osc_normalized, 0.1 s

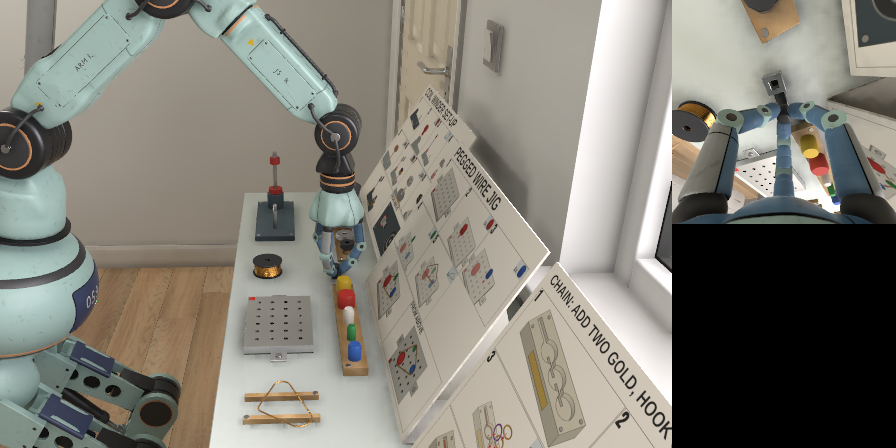R 495 -78 790, -1 0 -100, 58 -81 0, 11, tips 0 -14 146, 11 7 146, -12 7 146. Base. Camera 422 -1190 1357, 6 91 -40, 100 -6 2

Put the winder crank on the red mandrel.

[0.000, 0.000, 0.031, 0.000, 0.000, 0.000, 1.00, 0.000, 0.000, 0.000, 0.000, 0.000, 0.000, 0.000, 0.000, 0.000, 0.000, 0.000, 0.000]
